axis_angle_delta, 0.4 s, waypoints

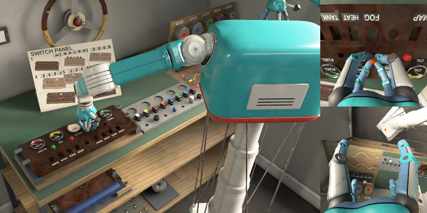R 387 -159 474, 0 0 -100, 0 100 0, 126, tips 0 -73 123, 72 0 123, 0 72 123, -72 0 123. L 147 658 91, 1 -1 -100, -99 17 -1, 11, tips 0 12 122, 13 0 122, 0 -12 123, -11 0 123. Base. Camera -996 509 1111, 78 -11 -62, -9 -99 6

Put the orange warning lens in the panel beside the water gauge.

right position: 0.0 0.0 0.0
left position: 0.0 0.0 -1.9; rotation: -0.66 0.70 0.27 0.1; gripper: 0.0; thumb: 0.0 -2.2 -1.6; index: -3.0 0.1 -2.3; middle: 0.1 3.2 -2.5; ring: 3.0 0.1 -2.4
base: 0.0 0.0 0.0
